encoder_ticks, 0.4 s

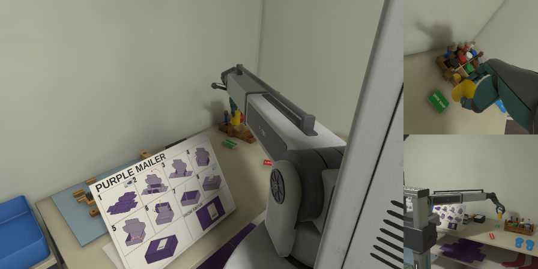R joints 37 89 262 -24 -59 42, 702 -560 183, -1 1 -100, 31 -95 -1, 40, tips 14 17 122, 23 72 123, 6 72 123, -8 28 64, -17 31 56. Torso joints 706. Base. Camera -46 364 675, 65 -60 -46, -69 -73 -2
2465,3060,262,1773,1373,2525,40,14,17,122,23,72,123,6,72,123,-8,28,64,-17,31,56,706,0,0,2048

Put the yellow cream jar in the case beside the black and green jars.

2464,3062,259,1771,1372,2526,25,15,34,118,22,63,122,6,64,121,-8,28,63,-16,31,57,706,1,-83,2048
